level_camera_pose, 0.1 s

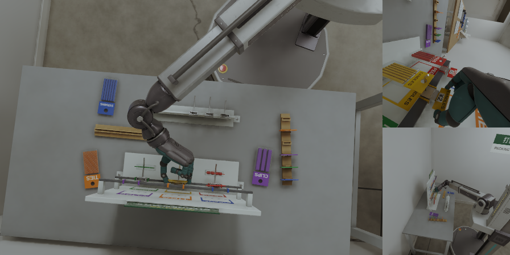R -33 1103 -41, -6 47 -88, 100 0 -7, 29, tips 15 11 122, 15 77 123, 6 34 82, -8 30 75, -17 31 66. Base. Camera 2066, 0 99 10, 100 0 0
R492776240494547412600500493029t500500500i500500500m500500500r500500500l500500500 B500500500

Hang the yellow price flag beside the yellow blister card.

R492776240494548412600501493014t501512498i502485498m500499496r500499497l501500496
